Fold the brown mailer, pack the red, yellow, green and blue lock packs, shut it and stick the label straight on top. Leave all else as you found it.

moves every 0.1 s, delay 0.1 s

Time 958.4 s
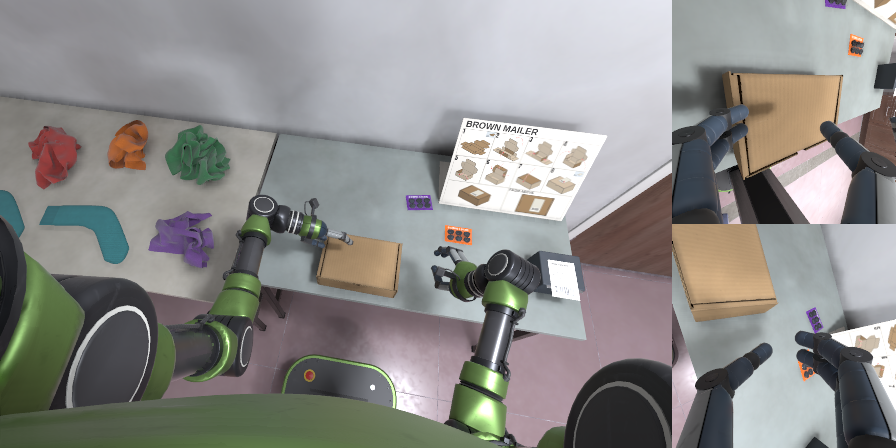C562 R571704328475568569533439572025t500478646i512520646m488521647e551654226 L498716348557582504580446474078t500549646i512454646m488453647e448653269

R564498496512502502500 Lt500495500i500505500m500505500
R561507488512503497500 Lt500495500i500505500m500505500
R559515481511505492500 Lt500495500i500505500m500505500
R557521477511506489500 Lt500495500i500505500m500505500
R556524475510507487500 Lt500495500i500505500m500505500
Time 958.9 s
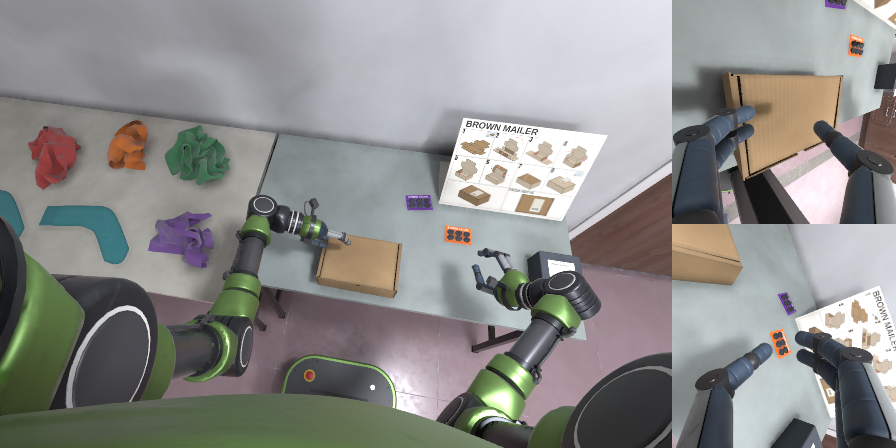C562 R598703326476554581536428559025t500478646i512520646m488521647e554654233 L498716348557582504580446474064t500541646i512461646m488460647e448653268

R556525475510507487500 Lt500495500i500505500m500505500
R557525475510507486500 Lt500495500i500505500m500505500
R557525475511507486500 Lt500495500i500505500m500505500
R557526475511507487500 Lt500495500i500505500m500505500
R556526475510508487500 Lt500495500i500505500m500505500
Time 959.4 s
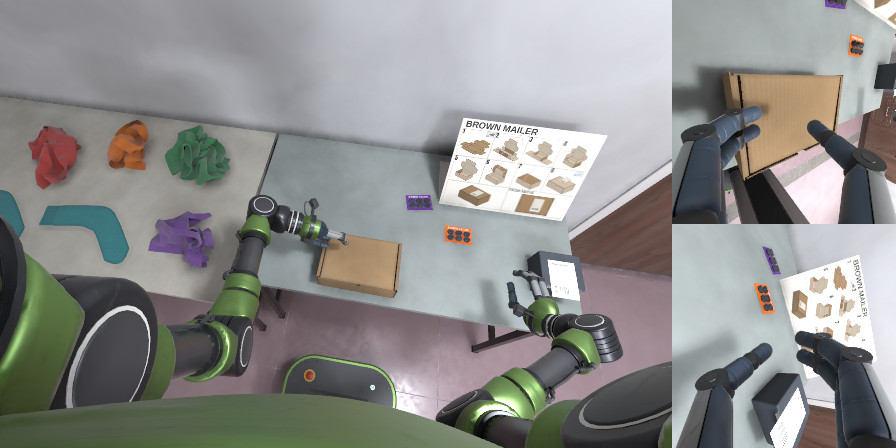C562 R623713316492542590526413543025t500478646i512520646m488521647e557654236 L498716348557582504580446474049t500534646i512468647m488467647e448653268

R557525475510508487500 Lt500495500i500505500m500505500
R557525475510508487500 Lt500495500i500505500m500505500
R557525475510507487500 Lt500495500i500505500m500505500
R556525476510507487500 Lt500495500i500505500m500505500
R551522478509506488500 Lt500495500i500505500m500505500
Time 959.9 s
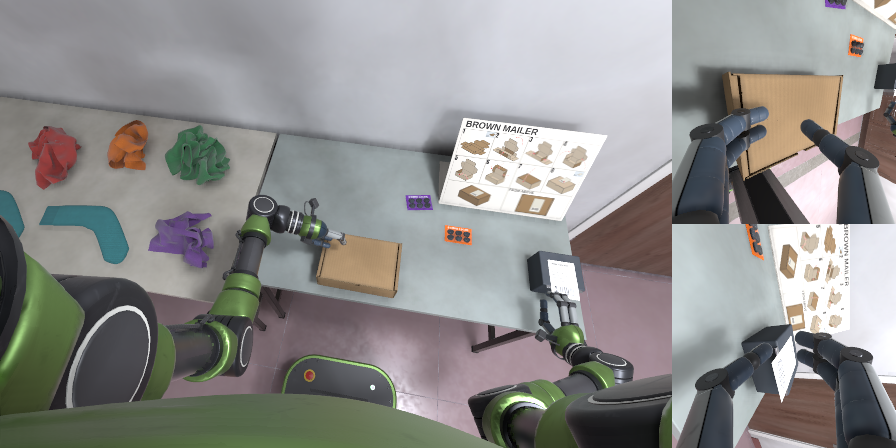C562 R649724306508526596512404525025t500478646i512520646m488521647e572653239 L498716348557582504580446474035t500526646i512476647m488474647e448653268

R534515484506505492500 Lt500495500i500505500m500505500
Lt500495500i500505500m500505500
L499499499t500495500i500505500m500505500
Lt500495500i500505500m500505500
Lt500495500i500505500m500505500
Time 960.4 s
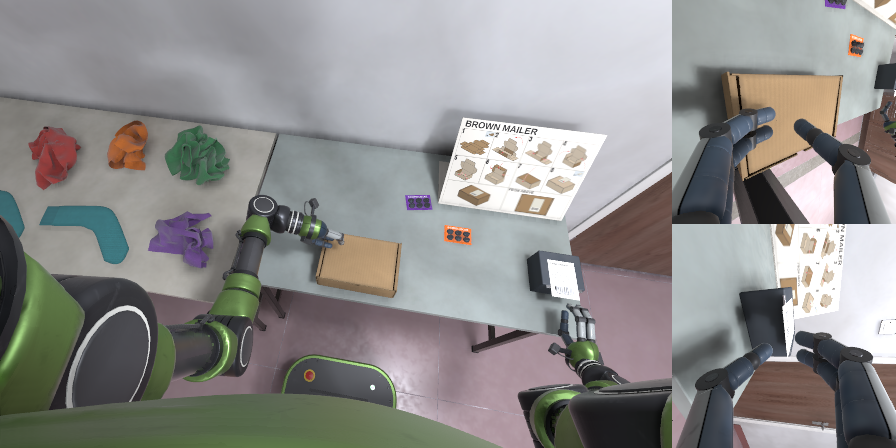C562 R662730300516516597503401516025t500478646i512520646m488521647e587648240 L498716348556582504580446474020t500519646i512483647m488481647e447653269

Lt500495500i500505500m500505500
Lt500495500i500505500m500505500
Lt500495500i500505500m500505500
L499499498t500495500i500505500m500505500
R498499499 L498499498t500495500i500505500m500506500
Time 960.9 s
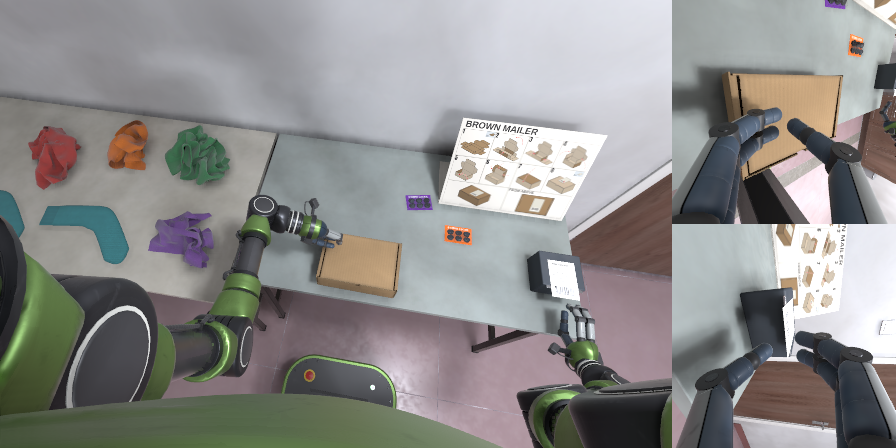C562 R662730300516517597503401517025t500478646i512520646m488521647e587649240 L498716348556582504580446474005t500511646i512490647m488488647e448653268

Lt500495500i500505500m500506500
Lt500498499i500502499m500502499
Lt500493497i500505498m500505498
Lt500489495i500509496m500508496
Lt500488494i500510496m500509496
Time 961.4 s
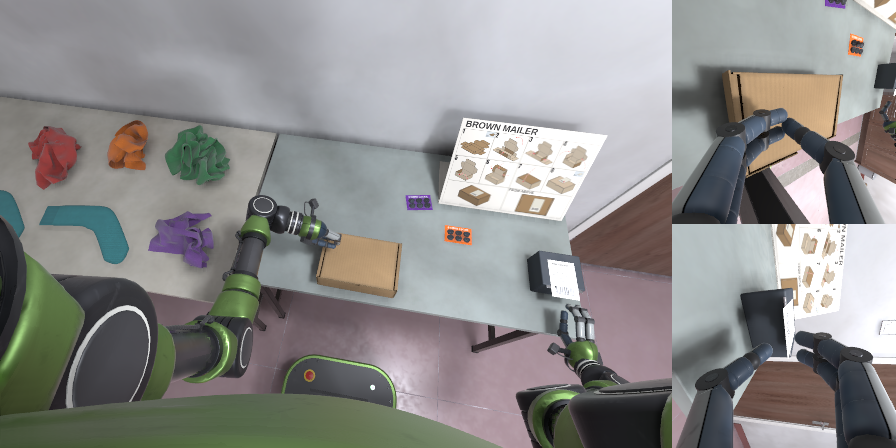C562 R662730300516517597503401517025t500478646i512520646m488521647e587649240 L498716348556582504580446474000t500505645i512495646m488495646e448653268

R500499506 Lt500496499i500504499m500503499
R502500515 Lt500499500i500501500m500501500
R503501522
R503502524 Lt500499500m500501500
R503501522
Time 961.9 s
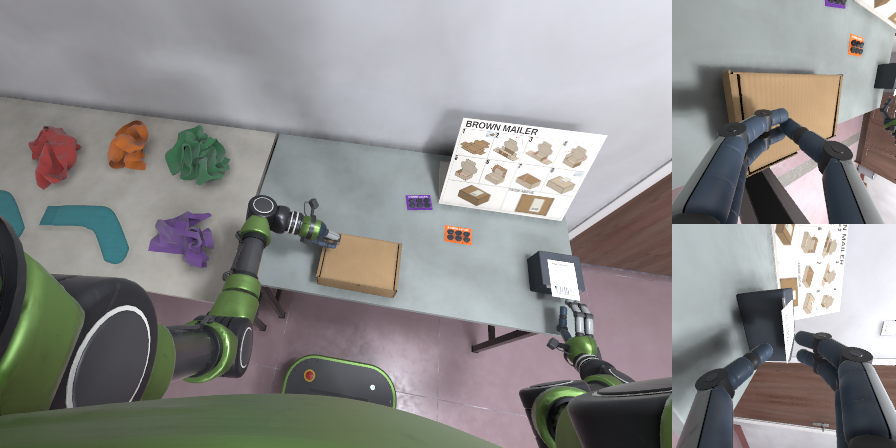C562 R663730305516517597503401516025t500478646i512520646m488521647e589648241 L498716348556582504580446474000t500504645i512496647m488495646e448653268

R502501517
R501500511
hold
hold
hold
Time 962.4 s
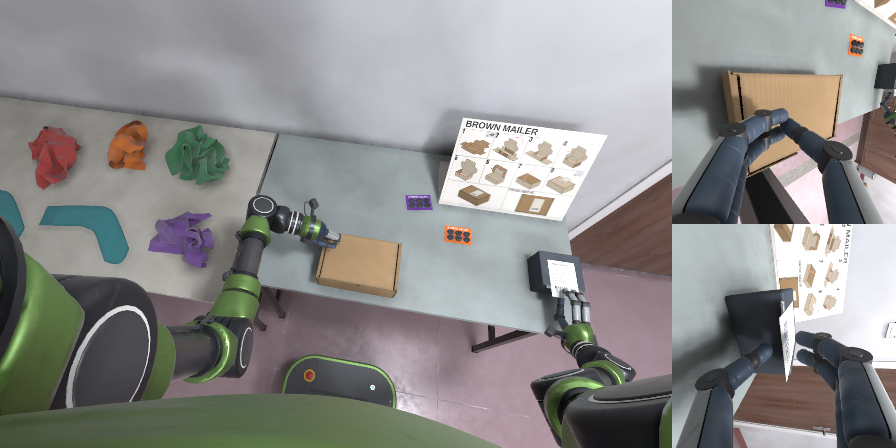C562 R664731311516517597503401516025t500478646i512520646m488521647e594646245 L498716348556582504580446474000t500505645i512496647m488495647e448653268

hold
hold
hold
hold
R499498499
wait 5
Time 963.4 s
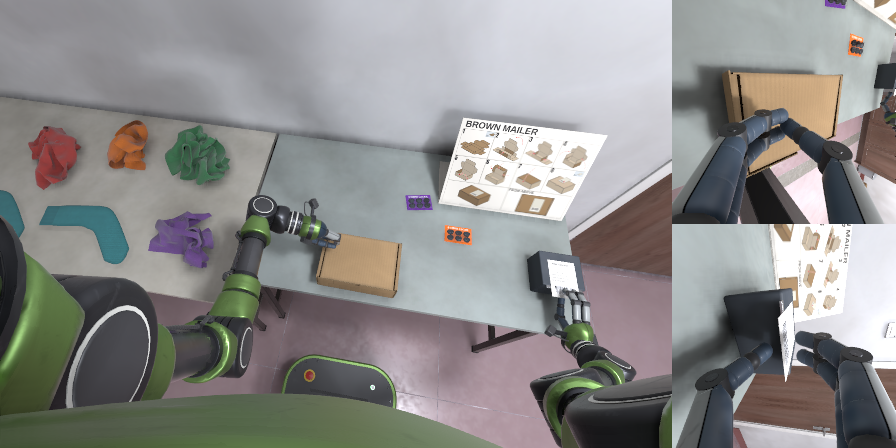C562 R664731312516517597503401517025t500478646i512520646m488521647e593646245 L498716348556582504580446474000t500505645i512496647m488495647e448653268

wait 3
Rt500505500i500497501m500495500 L499500499499499498500
Ri500496501m500494500 L499500500498499496500
Rt500506500i500495500m500494500
Rt500506500i500494500m500494500
Rt500506500i500494500m500494500
Rt500506500i500494500m500494500
